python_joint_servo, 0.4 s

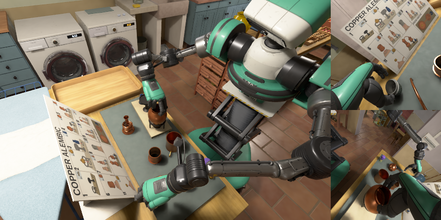R joints 47 49 -16 109 89 -95 -42, 479 -213 151, 0 0 -100, 17 99 0, 51, tips 15 12 125, 24 78 126, 6 79 126, -10 43 56, -22 42 51. L joints 94 22 -85 64 73 -51 14, 705 43 87, 0 -1 -100, -87 50 0, 54, tips 15 -12 125, 24 -81 125, 6 -81 125, -10 -40 66, -21 -39 59. Torso joints 156. Camera 818 180 694, -48 -49 -73, -75 66 5
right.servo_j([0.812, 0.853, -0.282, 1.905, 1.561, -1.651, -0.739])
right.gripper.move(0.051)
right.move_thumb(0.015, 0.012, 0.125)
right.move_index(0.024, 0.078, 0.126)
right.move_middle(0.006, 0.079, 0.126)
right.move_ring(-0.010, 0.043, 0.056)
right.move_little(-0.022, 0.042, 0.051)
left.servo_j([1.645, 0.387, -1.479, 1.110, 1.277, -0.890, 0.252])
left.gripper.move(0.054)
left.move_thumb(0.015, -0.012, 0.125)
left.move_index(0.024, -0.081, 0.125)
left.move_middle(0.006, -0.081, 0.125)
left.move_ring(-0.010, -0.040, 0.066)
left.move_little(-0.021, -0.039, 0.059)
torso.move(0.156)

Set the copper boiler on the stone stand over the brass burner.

right.servo_j([0.807, 0.851, -0.279, 1.904, 1.563, -1.645, -0.742])
right.gripper.move(0.036)
right.move_thumb(0.016, 0.026, 0.124)
right.move_index(0.023, 0.072, 0.125)
right.move_middle(0.006, 0.072, 0.124)
right.move_ring(-0.011, 0.043, 0.056)
right.move_little(-0.021, 0.041, 0.051)
left.servo_j([1.645, 0.388, -1.479, 1.111, 1.277, -0.890, 0.253])
left.move_middle(0.006, -0.082, 0.125)
left.move_ring(-0.010, -0.041, 0.066)
